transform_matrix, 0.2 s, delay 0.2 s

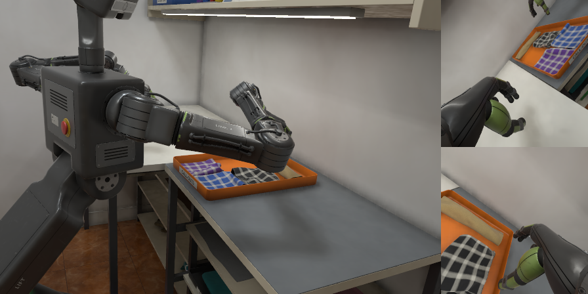R 553 -191 949, 14 -5 -99, 94 -31 15, 89, tips 15 -5 124, 23 99 125, 7 99 125, -10 40 66, -21 39 60. L 346 297 986, 17 1 -99, -83 54 -14, 40, tips 15 -19 124, 24 -74 125, 7 -74 126, -10 -40 66, -21 -39 60. Base. Camera -395 -965 1318, 65 70 -30, 75 -66 7
right matrix: 0.311 0.939 0.145 0.553 0.950 -0.307 -0.052 -0.191 -0.004 0.153 -0.988 0.949; gripper: 0.089; thumb: 0.015 -0.005 0.124; index: 0.023 0.099 0.125; middle: 0.007 0.099 0.125; ring: -0.010 0.040 0.066; little: -0.021 0.039 0.060
left matrix: -0.527 -0.833 0.169 0.346 -0.844 0.537 0.012 0.297 -0.101 -0.136 -0.985 0.986; gripper: 0.040; thumb: 0.015 -0.019 0.124; index: 0.024 -0.074 0.125; middle: 0.007 -0.074 0.126; ring: -0.010 -0.040 0.066; little: -0.021 -0.039 0.060
base: 0.000 0.000 0.000

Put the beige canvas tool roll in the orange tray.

right matrix: 0.342 0.929 0.140 0.493 0.940 -0.338 -0.053 -0.245 -0.002 0.149 -0.989 0.964
left matrix: -0.527 -0.833 0.170 0.346 -0.844 0.537 0.013 0.296 -0.103 -0.137 -0.985 0.986; thumb: 0.015 -0.020 0.124; index: 0.024 -0.074 0.126; little: -0.021 -0.039 0.059
